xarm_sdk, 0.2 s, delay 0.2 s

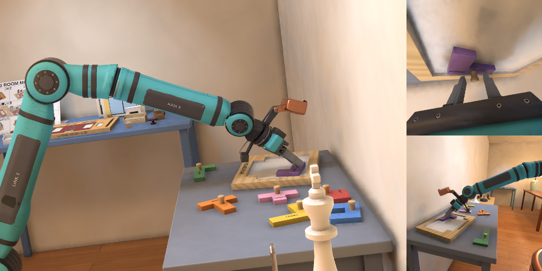R 981 143 47, 66 23 -71, -33 95 0, 38. Camera 839 -1737 551, -6 98 -20, 99 3 -14
arm.set_servo_cartesian([981.1, 143.4, 46.8, -179.8, 44.6, -160.8])
arm.set_gripper_position(294)

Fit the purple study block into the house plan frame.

arm.set_servo_cartesian([981.6, 144.4, 45.7, -179.7, 44.6, -160.8])
arm.set_gripper_position(0)
